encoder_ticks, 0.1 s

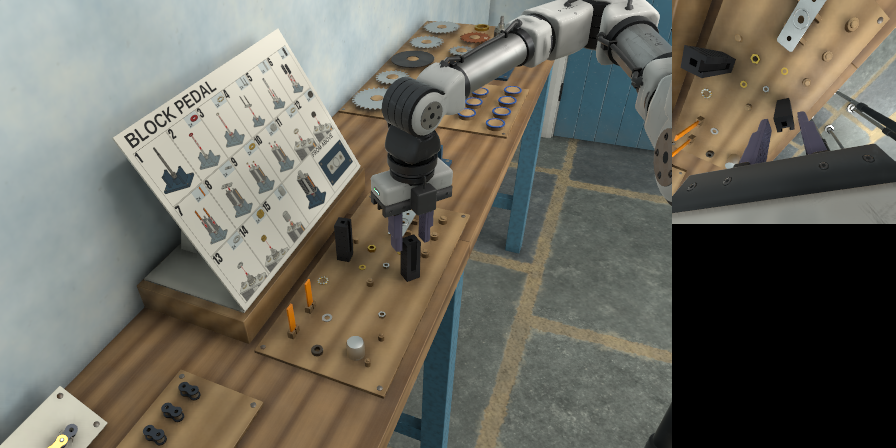R joints 70 96 -94 134 91 -83 103, 589 -22 81, 1 0 -100, -65 -76 0, 38. Torso joints 687. Camera 354 624 643, 39 -69 -61, -89 -45 -7
2845,3140,980,3568,3086,1102,3225,38,687

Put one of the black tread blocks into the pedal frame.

2842,3133,953,3568,3062,1117,3229,38,689
